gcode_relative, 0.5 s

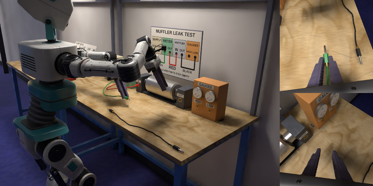R 451 -464 168, 30 -32 -90, -86 -50 -11, 36. L 394 -209 63, -2 -52 -85, -100 5 0, 16. Base. Camera -543 -1283 585, 66 67 -33, 71 -70 0

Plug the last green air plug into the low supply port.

T2 G91 G1 X32.8 Y107.7 Z24.9 A0.2 B-1.2 C17.0 S0.0
